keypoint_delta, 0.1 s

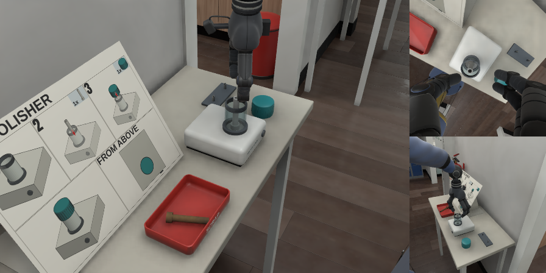R 80 538 855, -1 100 5, 1 -5 100, 68, tips 0 -46 173, 15 44 174, -15 44 174. Camera 1566, 0 63 78, 100 0 0

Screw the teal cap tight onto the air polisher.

R521491525506498490492501499t500500501i500500501m500500501
